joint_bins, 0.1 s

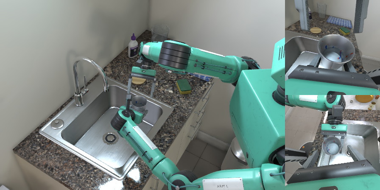R joints 119 -15 125 116 -93 -93 18, 503 -347 214, 21 59 -78, 95 -32 0, 100. L joints 56 -15 -60 55 97 -74 108, 507 -324 125, -49 -72 -49, -83 56 0, 66. Torso joints 753. Camera 672 631 1207, -13 -69 -71, -99 13 5

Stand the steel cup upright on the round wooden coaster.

126 126 131 129 133 130 128 231 128 128 128 128 128 128 128 129 128
